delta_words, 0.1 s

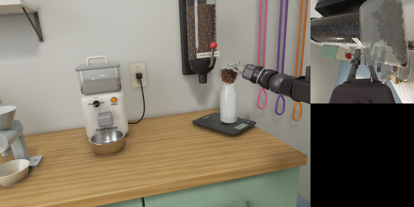R 299 123 937, -70 -34 63, -32 94 15, 6. Camera 378, -2 27 96, 100 8 0

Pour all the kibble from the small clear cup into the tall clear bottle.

R right 0 tipright 1 close 6
